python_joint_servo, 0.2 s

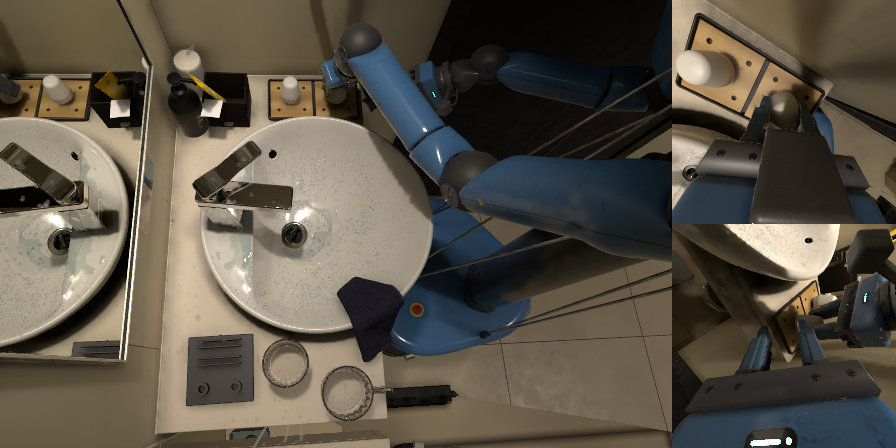R joints 1 -35 119 28 -34 65, 387 -160 78, 77 26 -59, 60 2 80, 38. L joints -41 26 68 4 -76 -10, 506 -175 59, 18 -24 -95, -78 -63 1, 38. Torso joints 756. Camera 402 436 909, 2 -32 -95, -96 -28 8
right.servo_j([0.012, -0.609, 2.071, 0.492, -0.602, 1.127])
right.gripper.move(0.038)
left.servo_j([-0.719, 0.451, 1.181, 0.062, -1.328, -0.180])
left.gripper.move(0.038)
torso.move(0.756)

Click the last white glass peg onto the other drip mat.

right.servo_j([0.010, -0.610, 2.070, 0.492, -0.599, 1.127])
left.servo_j([-0.719, 0.452, 1.193, 0.063, -1.341, -0.180])
left.gripper.move(0.026)
